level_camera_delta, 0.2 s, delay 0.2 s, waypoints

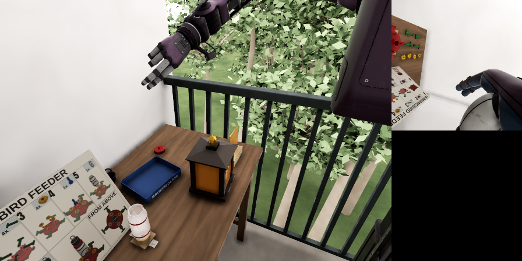R -111 173 529, -81 59 1, -4 -3 -100, 81, tips 13 -11 103, 20 89 104, 5 90 105, -8 34 56, -18 32 50. Base. Camera 1450, -2 53 85, 100 4 0

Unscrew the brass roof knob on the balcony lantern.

R608661657429633432500t500500500i500500500m500500500r500500501l500500500 B500500500
